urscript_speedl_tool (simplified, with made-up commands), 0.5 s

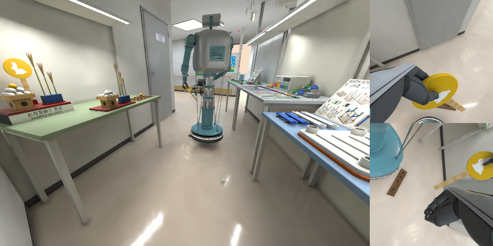R 352 340 2134, 32 82 48, -93 37 -2, 0, tips 14 42 124, 22 51 125, 4 51 125. L 34 254 2109, 60 76 24, 79 -51 -35, 3, tips 15 -39 124, 21 -57 125, 5 -57 125. Base. Camera 1036, -1 37 93, 100 1 0

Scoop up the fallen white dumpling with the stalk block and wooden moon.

right: speedl(in_tool([0.000, 0.000, 0.000, 0.00, 0.00, 0.00]), a=5)
right: rq_move(255)
right: set_thumb([0.000, 0.000, 0.000])
right: set_index([0.000, 0.000, 0.000])
right: set_middle([0.000, 0.000, 0.000])
left: speedl(in_tool([0.000, 0.000, 0.000, 0.00, 0.00, 0.00]), a=5)
left: rq_move(255)
left: set_thumb([0.000, 0.000, 0.000])
left: set_index([0.000, 0.000, 0.000])
left: set_middle([0.000, 0.000, 0.000])
set_base([0.038, -0.047, -0.232])
